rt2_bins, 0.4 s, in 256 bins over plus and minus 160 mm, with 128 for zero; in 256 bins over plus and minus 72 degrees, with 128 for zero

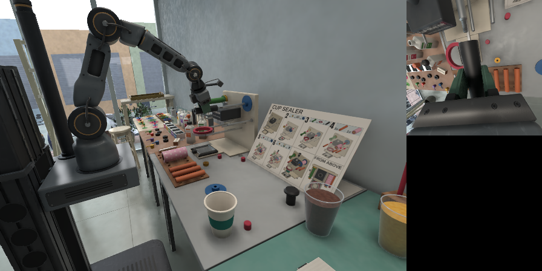R 539 57 282, 34 23 -91, -2 -97 -26, 30. Base. Camera 151 -766 452, 39 87 -32, 90 -43 -7

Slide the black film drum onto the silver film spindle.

0 136 128 128 128 128 128 198 128 128 128
